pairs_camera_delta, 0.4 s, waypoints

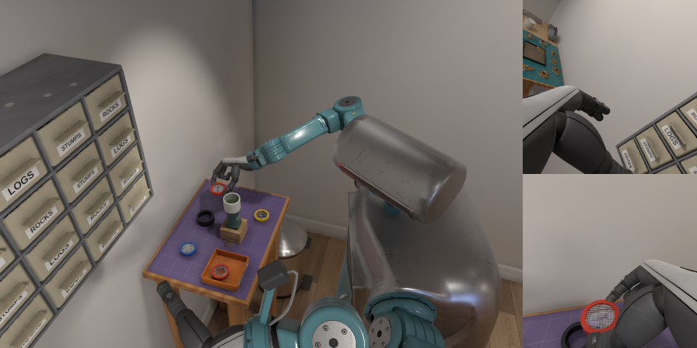R -139 42 1279, -50 86 10, -69 -47 55, 30, tips 15 15 124, 15 75 125, 7 44 66. L -145 180 432, -82 -24 51, 51 -70 50, 96, tips 15 12 123, 21 -106 124, 4 -106 125. Base. Camera 971, 0 -77 -64

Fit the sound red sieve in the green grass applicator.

R: position x=+65 y=-23 z=-65 rotation rx=-0.1 ry=-11.5 rz=-9.9 grip=-15 thumb thumb_x=+1 thumb_y=+12 thumb_z=-2 index index_x=+1 index_y=-11 index_z=-2 middle middle_x=+0 middle_y=+1 middle_z=-3 | L: position x=-1 y=+0 z=-1 rotation rx=+0.0 ry=-0.1 rz=+0.0 | base forward=+0 left=+0 turn_left=+0.0
